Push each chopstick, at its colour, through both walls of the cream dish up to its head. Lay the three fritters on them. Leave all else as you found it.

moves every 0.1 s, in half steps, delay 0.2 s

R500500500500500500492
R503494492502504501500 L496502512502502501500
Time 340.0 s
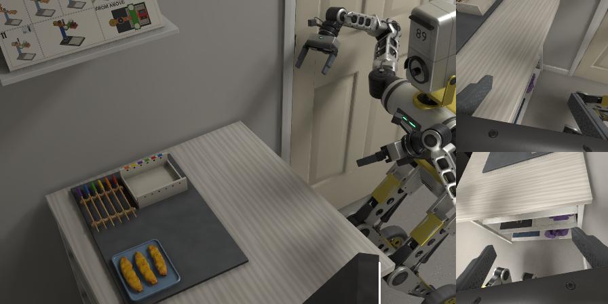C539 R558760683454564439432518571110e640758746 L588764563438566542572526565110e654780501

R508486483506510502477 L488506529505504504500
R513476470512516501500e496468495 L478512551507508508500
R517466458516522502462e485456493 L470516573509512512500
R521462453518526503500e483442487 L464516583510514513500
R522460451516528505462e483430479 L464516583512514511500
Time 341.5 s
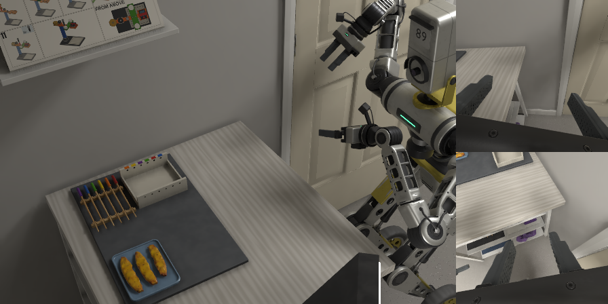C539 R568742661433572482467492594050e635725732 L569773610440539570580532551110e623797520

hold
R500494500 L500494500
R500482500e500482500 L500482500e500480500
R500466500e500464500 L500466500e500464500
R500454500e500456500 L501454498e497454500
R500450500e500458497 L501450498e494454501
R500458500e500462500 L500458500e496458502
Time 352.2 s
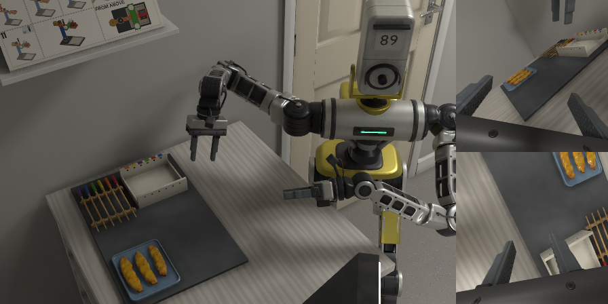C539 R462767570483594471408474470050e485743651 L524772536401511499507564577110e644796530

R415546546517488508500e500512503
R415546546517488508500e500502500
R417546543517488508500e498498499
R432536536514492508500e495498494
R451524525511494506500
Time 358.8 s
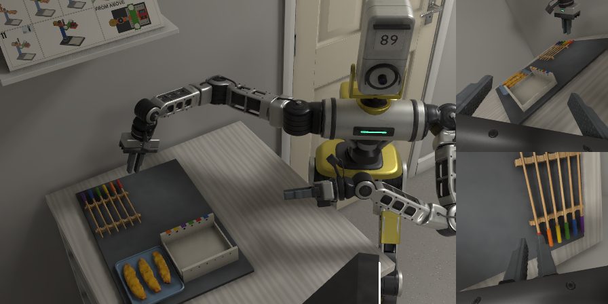C539 R405788588468593483418464457014e477753643 L524772536401512499507564577110e644796530

R494500505
hold
hold
hold
hold
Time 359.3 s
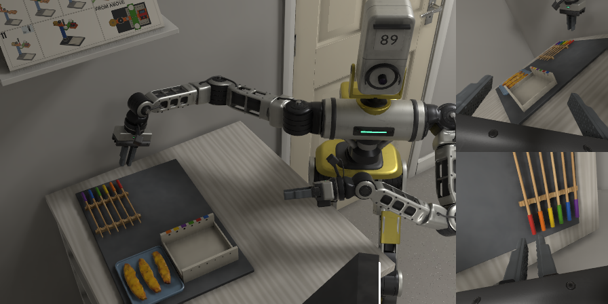C539 R401788593466593483418462457014e477753643 L524772536401512499507564577110e644796530

R501500498
hold
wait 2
R495512496
R489528494
R483546492
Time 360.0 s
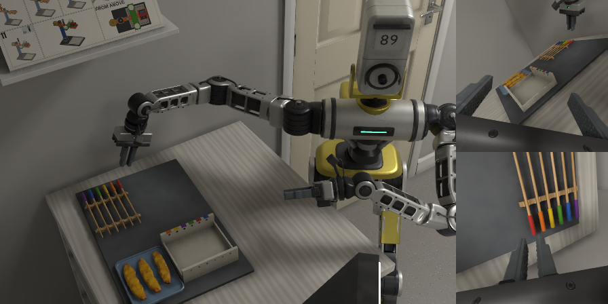C539 R401789592466593483418462457014e477753642 L524772536401511499507564577110e644796530

R480556490
R478556489
R483550489
R486540492e494512488
R489530494e494514488
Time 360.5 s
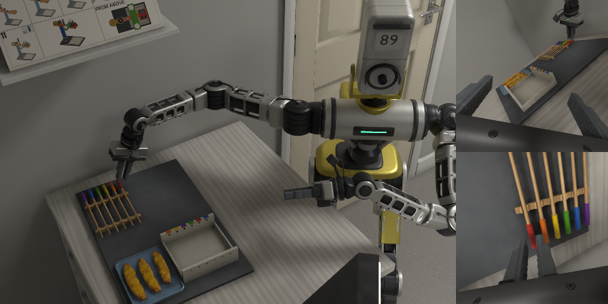C539 R396803590467593483418462457014e475755639 L524772536401512499507564577110e644796530

R492520497
R496510499
R498506499
hold
hold
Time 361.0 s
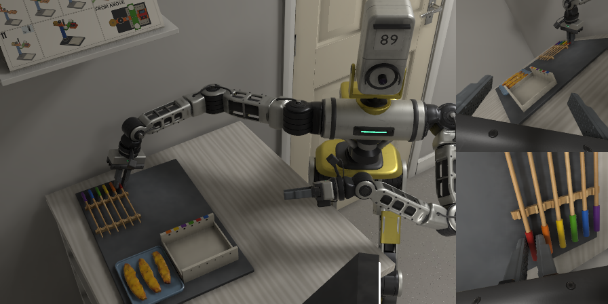C539 R394808589466593483418462457014e474757636 L524772536401512499507564577110e644796530

R500500500500500500487
hold
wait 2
R500498500
R500490500
R503478500
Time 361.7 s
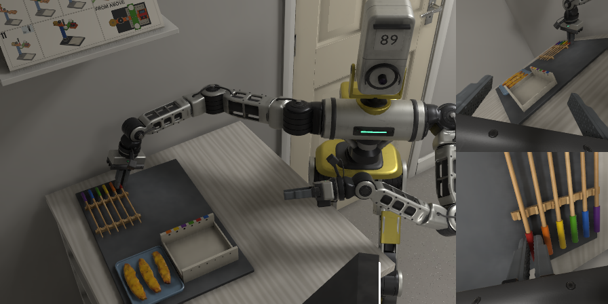C539 R394808589466593483418462457008e474757636 L524772536401512499507564577110e644796530

R521464499504500495500
R544456498506500489500
R575462497509500482500
R599476495513500477500e513492522
R612490492513500473500e511496521
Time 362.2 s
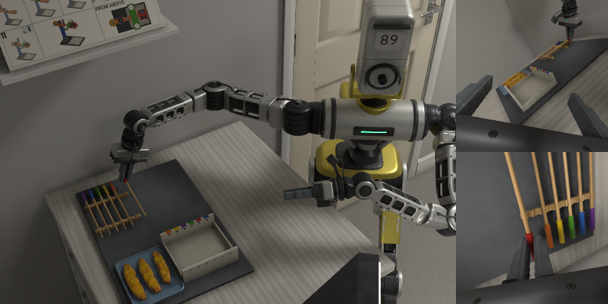C539 R404799588474596487415470456008e475753639 L524772536401512499507564577110e644796530

R613500493513500473500e511498518
R605510494512498474500
R591516496511498478500
R561520499508500483500
R534518498504500491500
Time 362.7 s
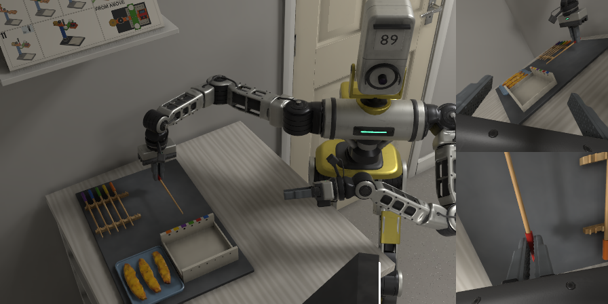C539 R432799586495600498412495453008e478752644 L524772536401512499507564577110e644796530

R514510498501500496500
R506504499
hold
hold
R503500490
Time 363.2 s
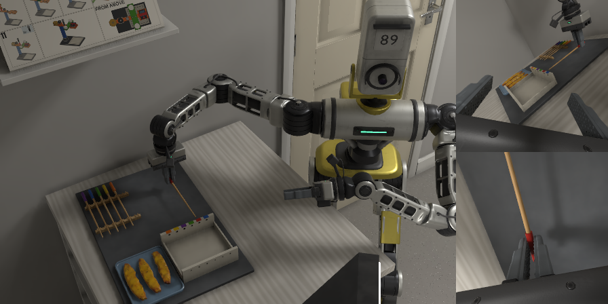C539 R437802586500600500412500453008e479752645 L524772536401512499507564577110e644796530

R509502479
R511502478
R511500478
R518500466e488508483
R528500451
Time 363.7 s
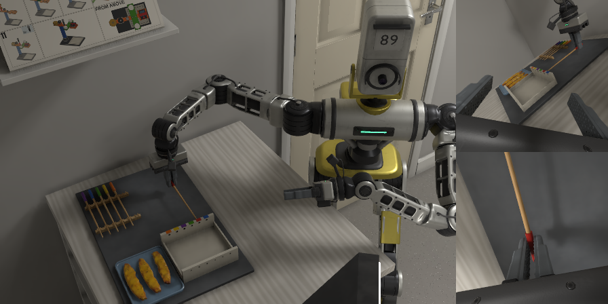C539 R439802582500600500412500453008e477752643 L524772536401512499507564577110e644796530

R532500439
R537500432
R538500431
R538500431
R535500434
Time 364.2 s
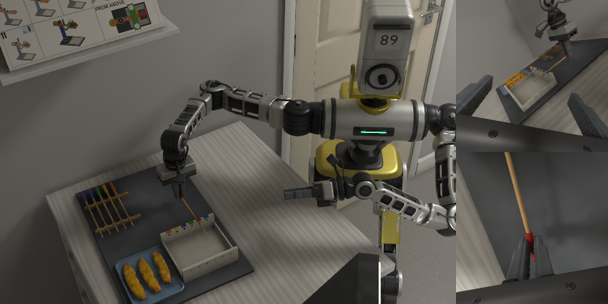C539 R448802565499600500412500453008e472752633 L524772536401512499507564577110e644796530

R532500441
R523498457
R515498474
R507500488
hold
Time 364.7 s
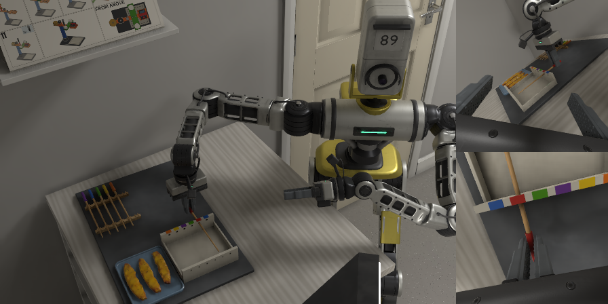C539 R455802552499600500412500453008e468752622 L524772536401512499507564577110e644796530

hold
hold
R500500500
hold
R502500501502500501500
R500500503
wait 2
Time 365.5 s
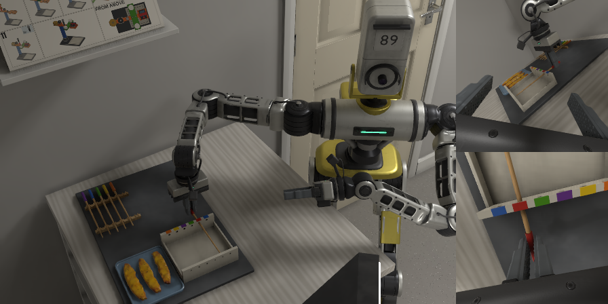C539 R456802551499600501412499453008e468752622 L524772536401512499507564577110e644796530

hold
R501498496
R503498492
R506500489
R507500485
R513500477
R516500472
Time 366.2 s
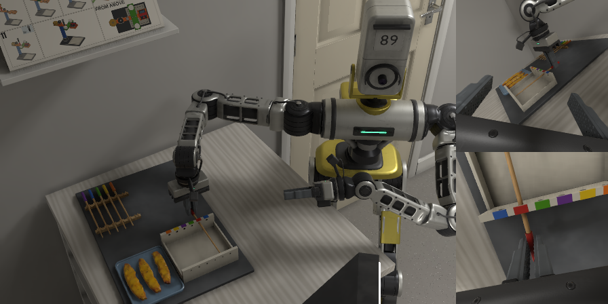C539 R456802549499600501412500453008e467752620 L524772536401512499507564577110e644796530

R513500477
R507500485
R503500492
hold
hold
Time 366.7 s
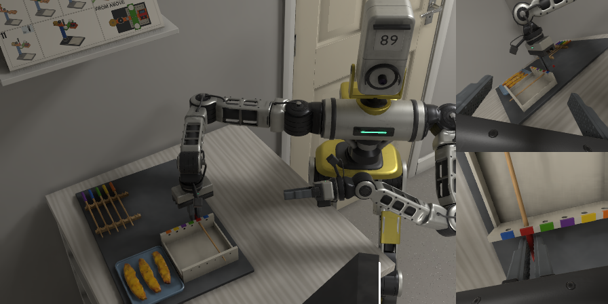C539 R459802544499600501412500453008e466752615 L524772536401512499507564577110e644796530

R500500500500500500510
R500500500500500500506
hold
hold
R500490500
R499476502
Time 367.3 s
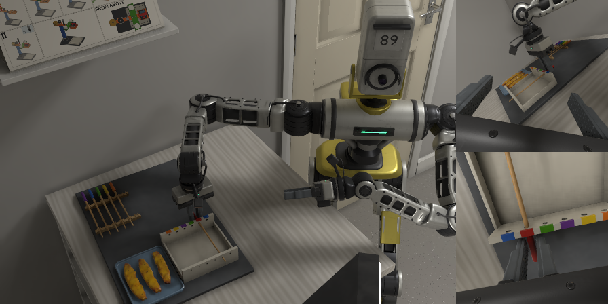C539 R459802544499600501412499453014e466752615 L524772536401512499507564577110e644796530

R484466511499500502500
R462462524498500506500
R441470538497500508500e506506532
R427484550494500511500e509506544
R418494555493500512500e512504547
